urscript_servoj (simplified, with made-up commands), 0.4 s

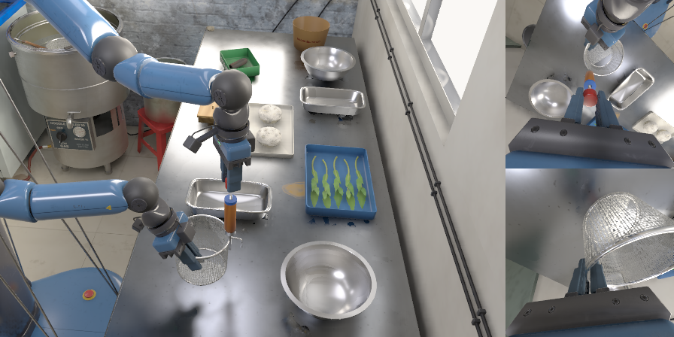R joints -9 1 93 -7 -65 20, 546 -170 894, 50 -4 -87, 16 99 5, 10. L joints -32 54 50 0 -104 58, 620 -115 1105, 0 0 -100, -44 90 0, 25. Torso joints 804. Base. Camera 690 -899 1796, -2 77 -64, 100 7 4
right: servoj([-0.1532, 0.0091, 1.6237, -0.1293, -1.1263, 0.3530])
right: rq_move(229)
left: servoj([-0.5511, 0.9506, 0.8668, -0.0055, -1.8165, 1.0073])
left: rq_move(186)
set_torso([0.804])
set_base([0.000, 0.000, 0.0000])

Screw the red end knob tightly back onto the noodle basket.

right: servoj([-0.1583, 0.0118, 1.6185, -0.1422, -1.1281, 0.3573])
right: rq_move(255)
left: servoj([-0.5521, 0.9389, 0.8049, -0.0052, -1.7415, 1.0084])
left: rq_move(255)
set_base([0.000, 0.000, -0.0001])
